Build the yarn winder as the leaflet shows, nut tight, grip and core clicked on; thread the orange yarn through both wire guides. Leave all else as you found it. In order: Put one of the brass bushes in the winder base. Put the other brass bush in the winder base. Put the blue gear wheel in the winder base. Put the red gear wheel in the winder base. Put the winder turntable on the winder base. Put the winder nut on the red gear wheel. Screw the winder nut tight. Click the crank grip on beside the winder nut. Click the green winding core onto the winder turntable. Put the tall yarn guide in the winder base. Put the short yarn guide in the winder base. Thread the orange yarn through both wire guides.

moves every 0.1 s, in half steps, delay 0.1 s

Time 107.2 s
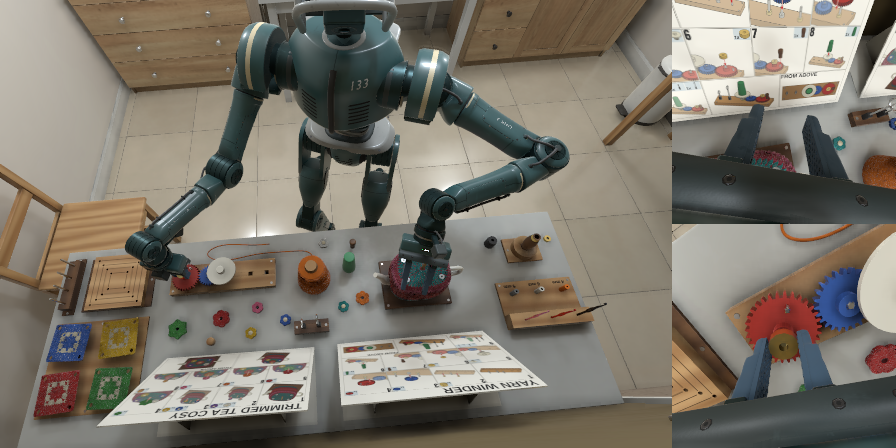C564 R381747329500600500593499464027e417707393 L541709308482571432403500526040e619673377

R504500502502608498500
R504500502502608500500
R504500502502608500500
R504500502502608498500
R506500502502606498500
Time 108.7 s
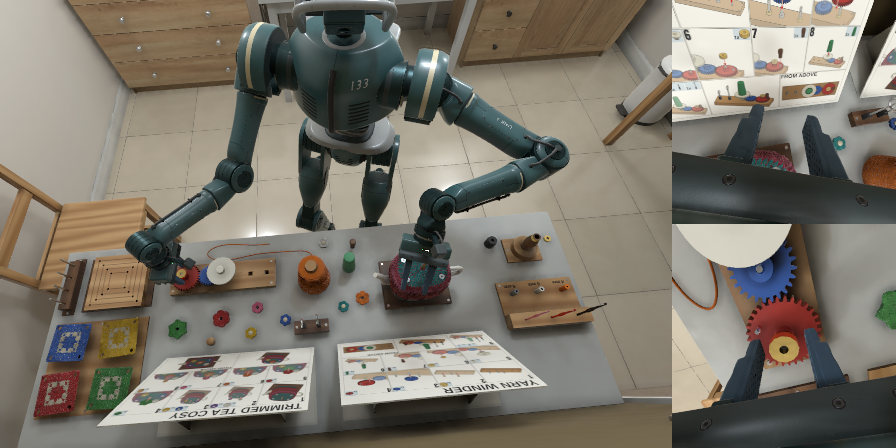C564 R381747329501600500523500403041e422706391 L541709308482571432403500526040e619673377

R500502502498390498500
R498500500500392500500
R500500500500394500500
R500500500500392498500
R498500500500390498500
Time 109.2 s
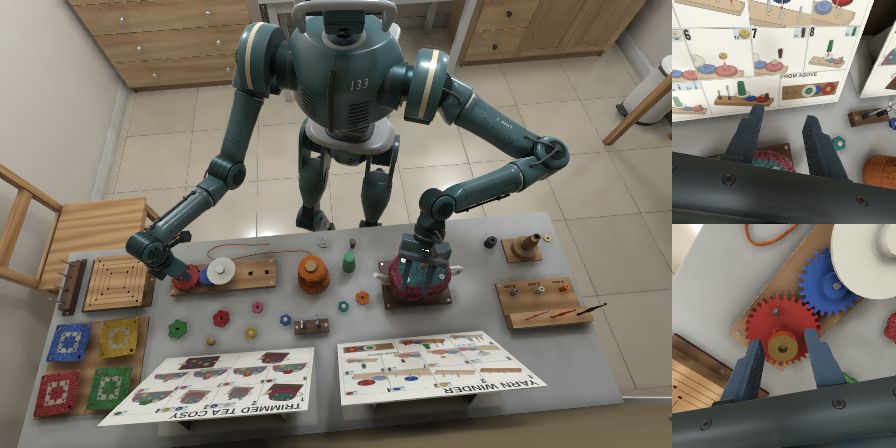C564 R382747330501600501595499469041e415707394 L541709308482571432403500526040e619673377

R498500500498392500500
R500500502498392500500
R500500502500390498500
R498500500500392498500
R500500498498392498500
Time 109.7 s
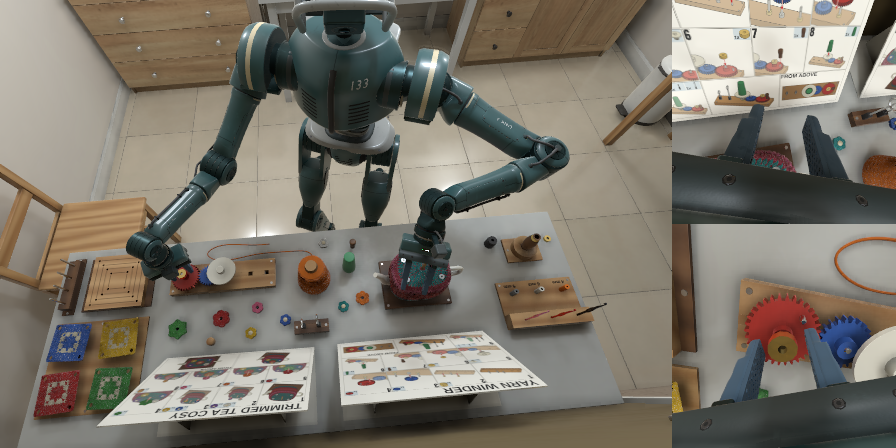C564 R381747330501600501575499566041e408706398 L541709308482571432403500526040e619673377

R500500498498392498500e484496508
R498498500498392500500
R500498500500390500500
R500500500500392500500
R498500500498394498500
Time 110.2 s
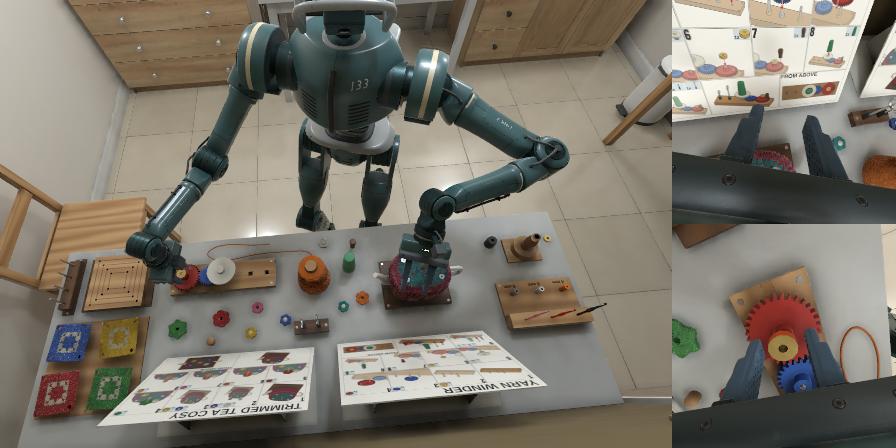C564 R382747329500600501482499598041e403704400 L541709308482571432403500526040e619673377

R500500500498392498500
R500500500500398500500
R500500500500438500500
hold
hold
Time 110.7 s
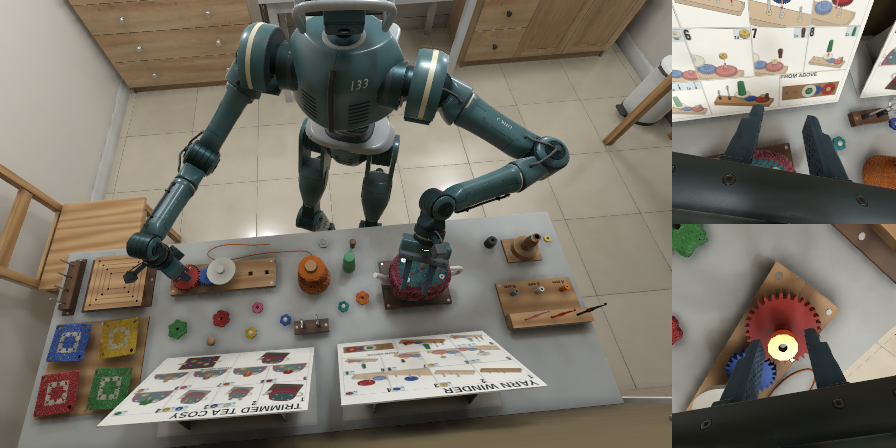C564 R382747330500600500418500557041e399702402 L541709308482571432403500526040e619673377

R498500500500500500500
hold
R500500500
R500500500500500500460
R502500500
R502498500500508498500
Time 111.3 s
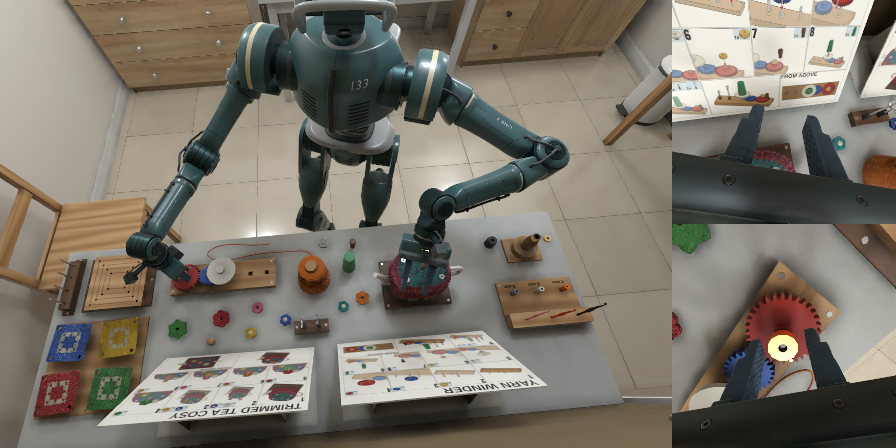C564 R381748330500600500418500557033e399702402 L541709308482571432403500526040e619673377

R502498500500546500500
R500500500500588500500
R500500500500606500500
R500500500502608500500e526512490
R500500500502608502500
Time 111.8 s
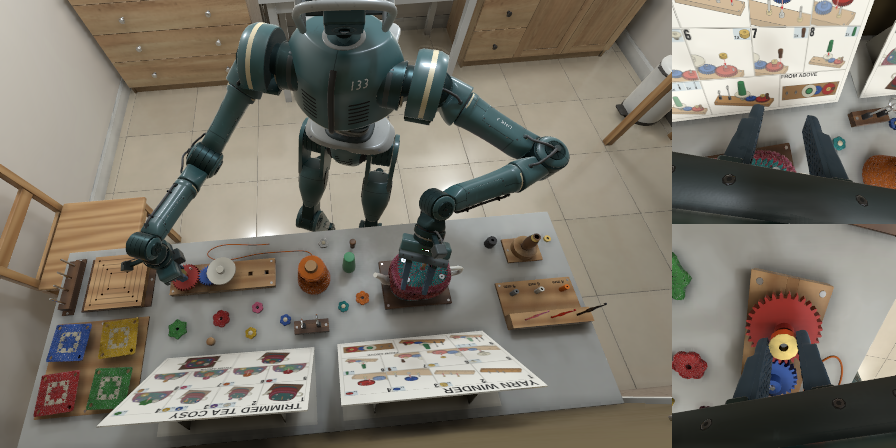C564 R382747329501600500468501595025e403704400 L541709308482571432403500526040e619673377

R500500502502608502500
R500500502502608500500
R500500502502608500500
R502500502502608500500
R502500502502610500500
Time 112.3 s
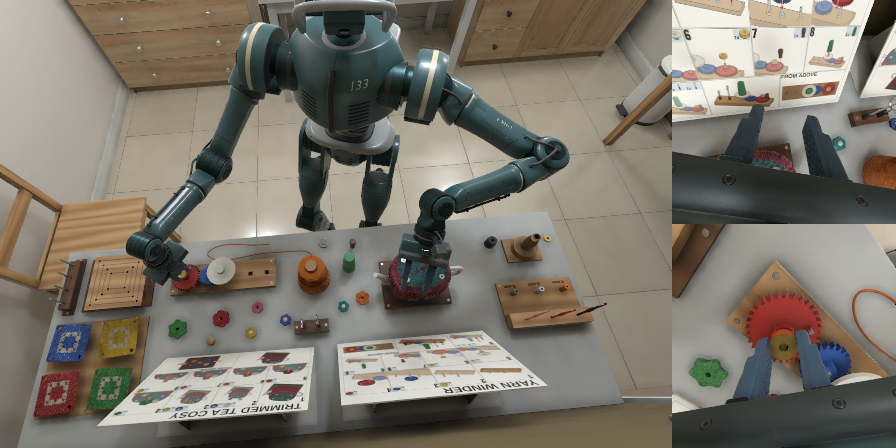C564 R382747329501600499565500576025e409706398 L541709308482571432403500526040e619673377

R502500502502608500500
R502500502504610500500
R502500502504608500500e530498482
R504500502502610500500
R504500502502608500500
